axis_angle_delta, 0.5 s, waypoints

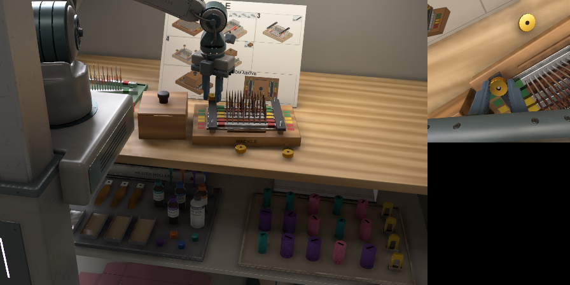R 509 -248 65, -1 0 -100, -32 -95 0, 26. Base. Camera -883 -466 716, 86 13 -49, 16 -99 2

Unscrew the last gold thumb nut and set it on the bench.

position: 0.1 0.1 0.0; rotation: 0.01 0.00 1.00 70.3; gripper: 0.0
base: 0.0 0.0 0.0
